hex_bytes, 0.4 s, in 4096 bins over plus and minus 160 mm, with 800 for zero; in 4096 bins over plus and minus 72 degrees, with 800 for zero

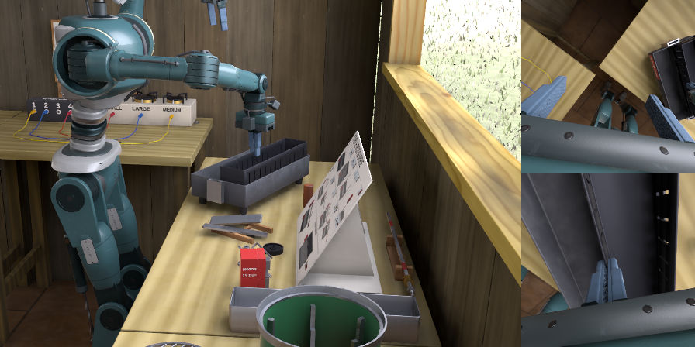R -4 572 1966, 2 100 0, 85 -2 -53, 3. L -135 230 2305, 13 99 11, 36 5 -93, 110. Base. Camera 705, 1 31 95, 100 -2 0

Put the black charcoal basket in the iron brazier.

7F77FC994800800800FFF800800800800800800000800800800
